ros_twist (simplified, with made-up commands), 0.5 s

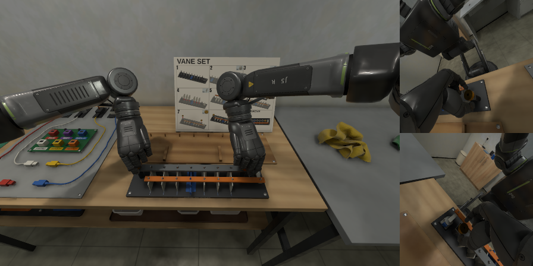R 437 -133 901, 0 0 -100, -95 -31 0, 23, tips 15 21 124, 15 72 125, 6 44 70, -10 41 61, -22 40 55. L 442 187 899, -1 0 -100, 95 30 -1, 22, tips 14 -21 124, 15 -72 126, 6 -43 70, -10 -41 61, -21 -40 55. Base. Head 0 32. Camera 171 1 1264, 74 0 -67, 0 -100 0

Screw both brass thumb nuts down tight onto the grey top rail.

right_twist: {linear: {x: 0.002, y: 0.000, z: 0.026}, angular: {x: 0.01, y: 0.01, z: 1.12}}
right_gripper: {position: 0.022}
right_thumb: {thumb_x: 0.000, thumb_y: 0.000, thumb_z: 0.000}
right_index: {index_x: 0.000, index_y: 0.002, index_z: 0.000}
right_middle: {middle_x: 0.000, middle_y: -0.001, middle_z: 0.005}
right_ring: {ring_x: 0.000, ring_y: 0.000, ring_z: 0.008}
right_little: {little_x: 0.001, little_y: -0.002, little_z: 0.007}
left_twist: {linear: {x: 0.000, y: 0.000, z: 0.027}, angular: {x: 0.01, y: -0.01, z: 1.13}}
left_gripper: {position: 0.023}
left_thumb: {thumb_x: 0.000, thumb_y: 0.000, thumb_z: 0.000}
left_index: {index_x: 0.001, index_y: -0.002, index_z: 0.000}
left_middle: {middle_x: 0.000, middle_y: 0.001, middle_z: 0.002}
left_ring: {ring_x: 0.000, ring_y: 0.002, ring_z: 0.008}
left_little: {little_x: -0.001, little_y: 0.001, little_z: 0.007}
cmd_vel: {linear: {x: 0.000, y: 0.000}, angular: {z: 0.000}}
head: {pan: 0.00, tilt: 0.00}
